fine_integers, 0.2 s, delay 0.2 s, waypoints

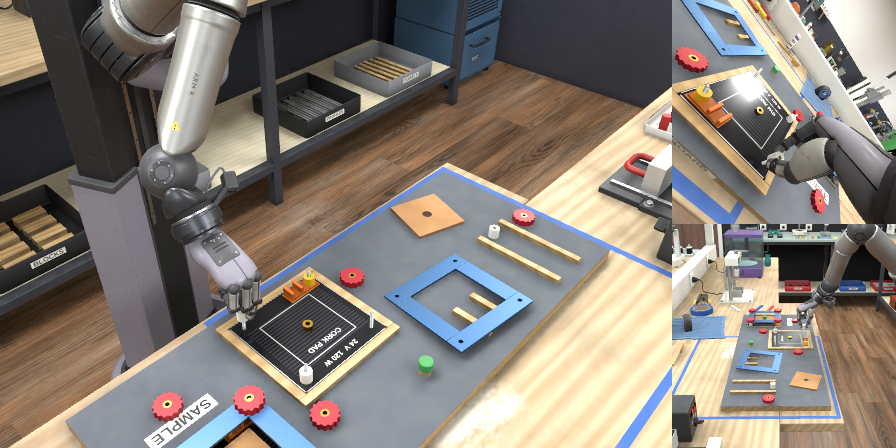R 372 -410 62, 3 -2 -100, 91 -40 4, 3, tips 13 28 104, 13 49 106, 6 38 53, -8 36 47. Camera 690 -921 660, -28 74 -61, 94 35 0
37177,-41008,6188,26078,16970,289,325,1336,2785,10426,1320,4907,10557,582,3833,5289,-818,3580,4730

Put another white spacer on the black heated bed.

37185,-41010,5502,26077,16972,295,0,1483,3931,10045,1525,3689,10133,580,3754,5341,-814,3506,4796
